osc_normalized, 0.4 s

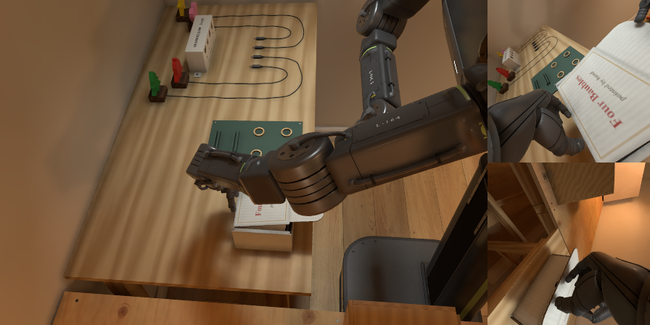R 323 37 135, 58 -25 -77, 26 96 -12, 16, tips 13 19 104, 12 59 106, 5 36 63, -9 33 55, -18 32 50. L 522 75 102, -8 26 -96, -2 97 26, 24, tips 13 -13 105, 13 -64 105, 5 -36 62, -8 -34 56, -18 -33 51. Base. Camera 344 646 983, 15 -61 -78, -99 -12 -10

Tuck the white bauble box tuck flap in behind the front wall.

[-0.029, 0.000, -0.167, 0.001, -0.060, -0.009, 0.60, 0.000, 0.000, 0.000, 0.000, 0.000, 0.000, 0.000, 0.000, 0.000, 0.000, 0.000, 0.000, 0.000, 0.000, 0.000, -0.002, 0.004, -0.014, 0.000, 0.000, 0.000, 0.32, 0.000, 0.000, 0.000, 0.000, -0.014, -0.001, 0.000, 0.000, 0.000, 0.000, 0.000, 0.000, 0.000, 0.000, 0.000, 0.000, 0.000, 0.000]
